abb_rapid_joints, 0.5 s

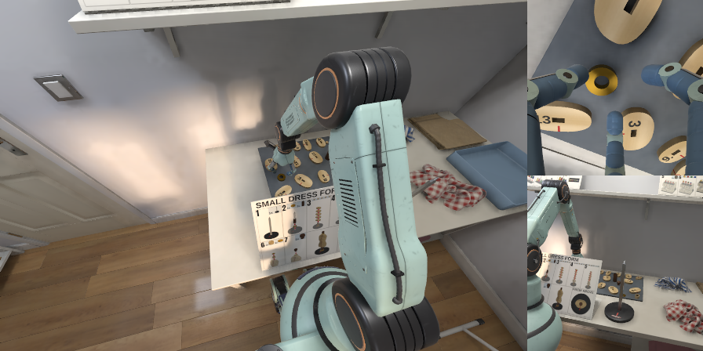R joints -1 36 103 -5 29 86, 505 0 63, 9 -3 -100, 14 -99 5, 56, tips 0 -36 146, 31 18 146, -31 18 146. Torso joints 285. Base. Camera 42 194 725, 55 -13 -82, -22 -97 0
MoveAbsJ [-0.9,35.6,103.4,-4.5,29.0,86.4], vmax, fine, tool0;
g_MoveTo 55.9;
Set_thumb [0.0,-36.0,146.3];
Set_index [31.1,17.9,146.3];
Set_middle [-31.2,17.8,146.3];
Set_torso [285.1];
Set_base [0.0,0.0,0.0];

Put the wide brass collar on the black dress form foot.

MoveAbsJ [-0.8,37.0,103.8,-4.8,27.2,86.5], vmax, fine, tool0;
g_MoveTo 56.1;
Set_thumb [0.0,-36.2,146.1];
Set_index [31.4,18.1,146.4];
Set_middle [-31.5,18.1,146.4];
Set_base [0.0,-0.2,0.0];
